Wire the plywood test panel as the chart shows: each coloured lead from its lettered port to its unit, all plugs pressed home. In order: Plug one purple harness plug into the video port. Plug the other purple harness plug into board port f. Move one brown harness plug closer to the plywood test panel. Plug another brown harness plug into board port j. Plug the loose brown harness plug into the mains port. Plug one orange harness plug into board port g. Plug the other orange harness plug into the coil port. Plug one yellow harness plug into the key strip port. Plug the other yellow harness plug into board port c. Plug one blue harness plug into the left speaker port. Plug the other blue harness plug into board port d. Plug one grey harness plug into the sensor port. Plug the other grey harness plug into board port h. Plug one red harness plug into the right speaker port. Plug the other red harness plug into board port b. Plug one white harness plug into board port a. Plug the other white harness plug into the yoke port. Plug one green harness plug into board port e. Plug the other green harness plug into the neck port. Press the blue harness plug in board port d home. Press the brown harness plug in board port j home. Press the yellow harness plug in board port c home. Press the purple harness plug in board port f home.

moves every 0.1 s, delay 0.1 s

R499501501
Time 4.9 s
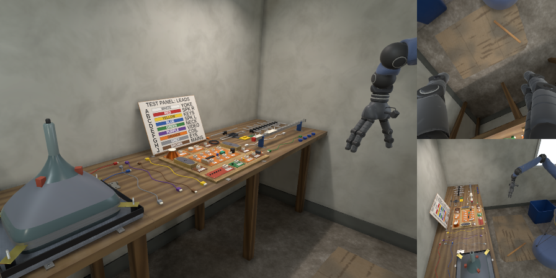C516 R669581501500600499402500478152t500408677i515590678m485590678e760467449

R499501501
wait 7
R499500501t500501500i500499500m500499500
R499492501t500509500i500491500m500491500
R499484501t500512500i500488500m500488500
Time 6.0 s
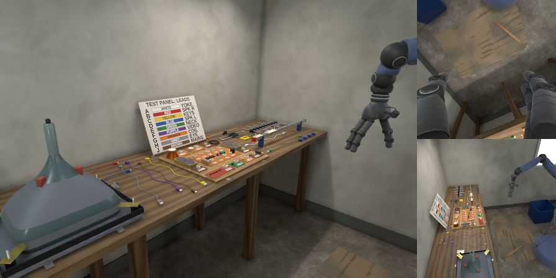C516 R669580501500600499402500478152t500411677i515587679m485587679e760467448

R499486500t500511499i500489499m500489499
Rt500508499i500490499m500490499
Rt500507500i500489500m500489500
Rt500506500i500488500m500488500
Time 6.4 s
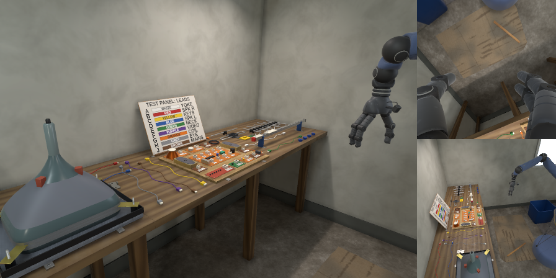C516 R669576501500600500402500478125t500424677i515572678m485572678e760465447

Rt500506500i500488500m500488500
Rt500507500i500488500m500488500
R498501501t500508500i500488500m500488500
R497502502t500508500i500488500m500488500
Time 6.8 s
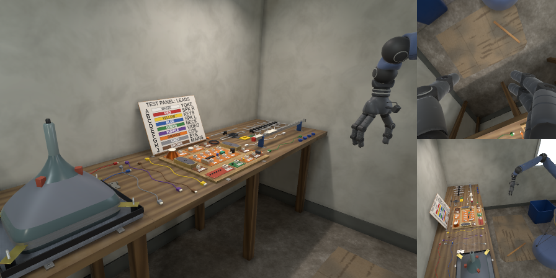C516 R669576501500600500402500478101t500433677i515557678m485557678e760465447

Rt500509500i500488500m500488500
Rt500509500i500488500m500488500
Rt500510500i500488500m500488500
Rt500510500i500488500m500488500
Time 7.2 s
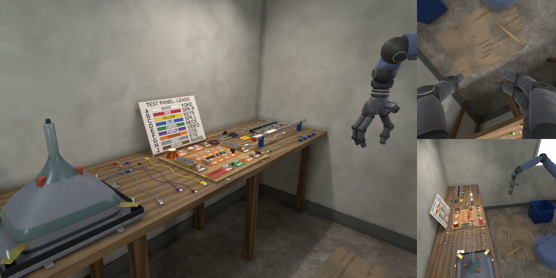C516 R669577501500600500402500478076t500444677i515543678m485543678e759465448

Rt500510500i500488500m500488500
Rt500512500i500488500m500488500
Rt500512500i500488500m500488500
R499500501t500512500i500495500m500495500
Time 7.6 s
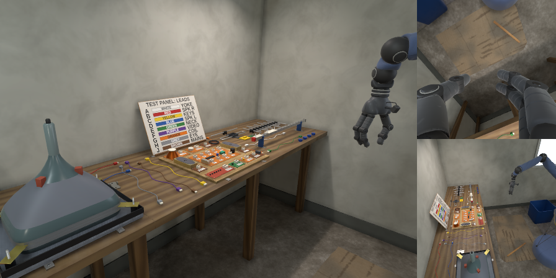C516 R669577501500600500402500478048t500458677i515528678m485528678e759465448

R499498501t500512500i500495500m500495500e509496498
R499494500t500512500i500498500m500498500e509493498
R499491500t500503499i500496499m500496499e509490499
R499488501t500511496i500490497m500490497e509488500
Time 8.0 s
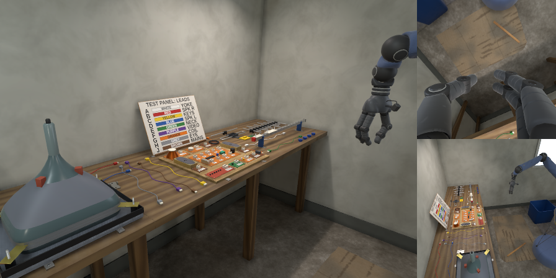C516 R669574501500600500402500478031t500471677i515524678m485524678e759462447

R499485501t500503499i500498499m500498499e509484500
R499482501t500512497i500494498m500494498e509482500
R499479501t500499502i500505502m500505502e509480499
R498475501t500502500i500499500m500499500e509478498
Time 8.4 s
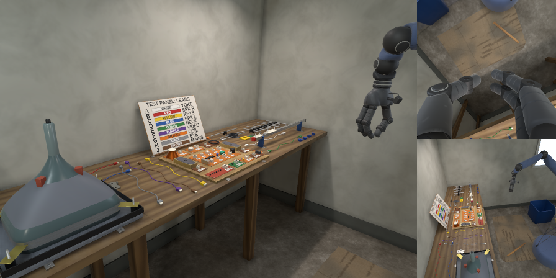C516 R669567501500600500402500478017t500478674i515518676m485518676e759456447

R498474501t500496503i500505502m500505502e509477497
R499477501t500498501e509479498
R499481501t500498501e510481499
R499482501e510481500
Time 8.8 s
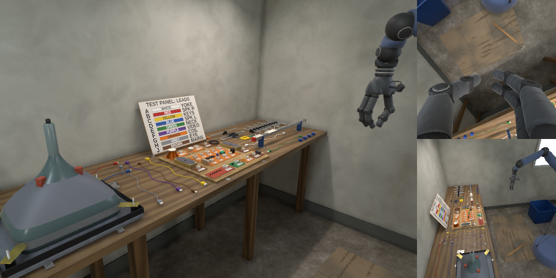C516 R669556501500600500402500478025t500475676i515523678m485523678e759445447

R499479501e510479499
R499478500e510479499
R499479500e510480499
R499480501e509480499
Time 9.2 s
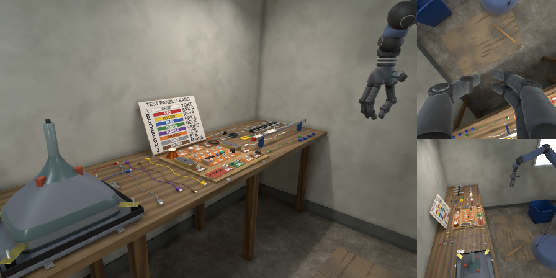C516 R669546501500600500402500478025t500475676i515523678m485523678e759436447

R498481502e509481499
R498481501e510481499
R499482501e510481500
R499479501e510479499
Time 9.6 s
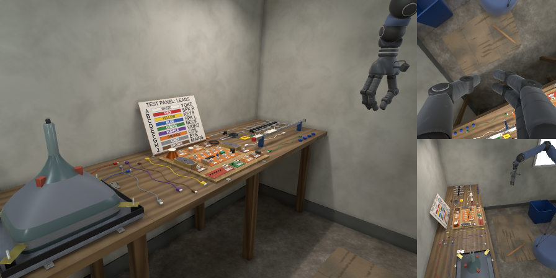C516 R669538501500600500402500478025t500475676i515523678m485523678e759427447

R499479501e510480499
R498480501e510481499
R498481501e510481499
R499481501e510480499
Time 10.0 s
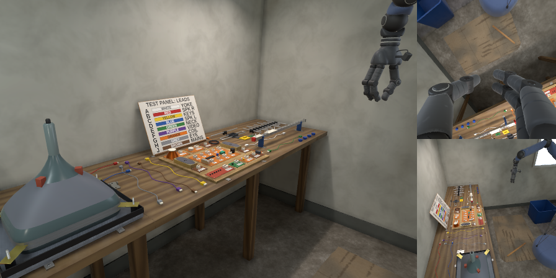C516 R669529501500600500402500478025t500475676i515523678m485523678e759418447

R499480501e511480499
R499480501e511480499
R498481501e511481499
R498481501e511481499
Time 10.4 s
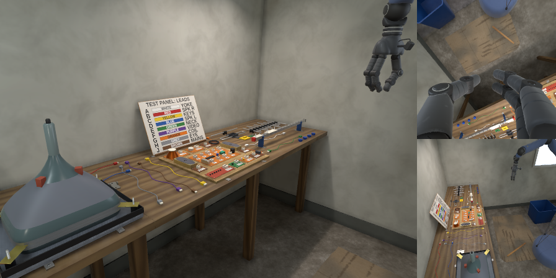C516 R669520501500600500402500478025t500475676i515523678m485523678e759409447

R498481501e511481499
R499481501e511481499
R499481501e511481499
R499480501e511480499
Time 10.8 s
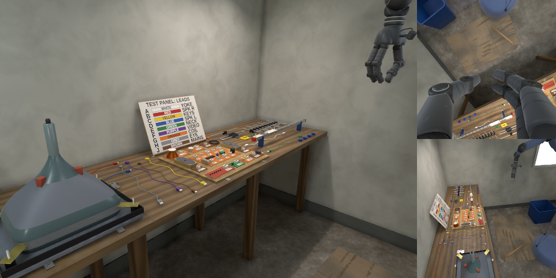C516 R669512501500600500402500478025t500475676i515523678m485523678e759401447

R498479501e511479499
R498478501e511479499
R498479501e511479499
R499480501e511479499
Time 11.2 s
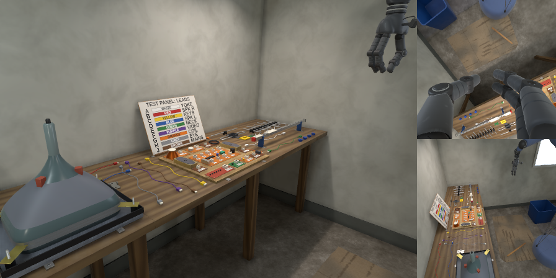C516 R669502501500600500402500478025t500475676i515523678m485523678e759392447

R499479501e511479499
R499478501e511479499
R498478501e511479499
R498480501e511479499
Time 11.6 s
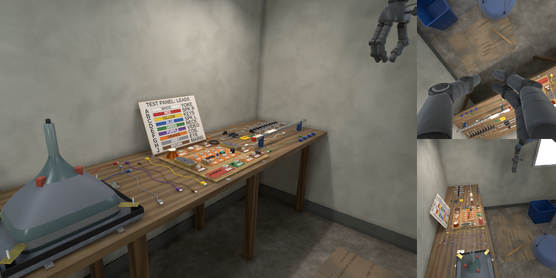C516 R669493501500600500402500478025t500475676i515523678m485523678e759382447

R498479501e511479499
R499479501e512479499
R499478501e512479499
R499481501e512480499
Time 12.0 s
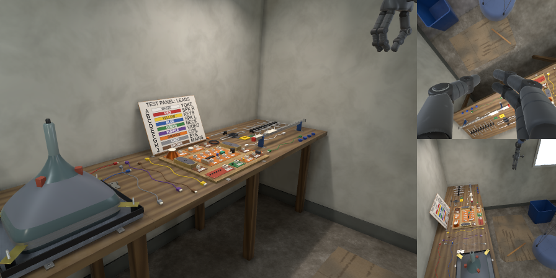C516 R669484501500600500402500478025t500475676i515523678m485523678e759373447

R498483501e511481500
R498487501e511484500
R498490501e512488500
R498494501e512494499
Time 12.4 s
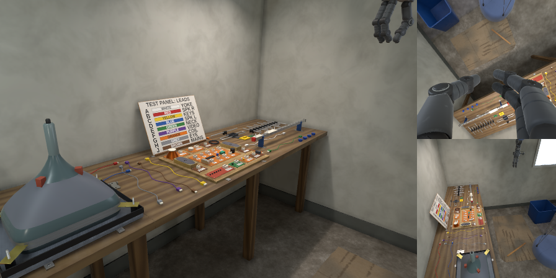C516 R669478501500600500402500478025t500475676i515523678m485523678e758366447

Re512497498
hold
hold
R499499501
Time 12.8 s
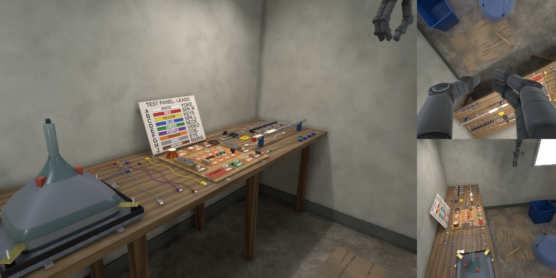C516 R669477501500600500402500478025t500475676i515523678m485523678e758365447

R499495501e512496499
R498487501e512488499
R498479501e512481499
R498474501e512477498
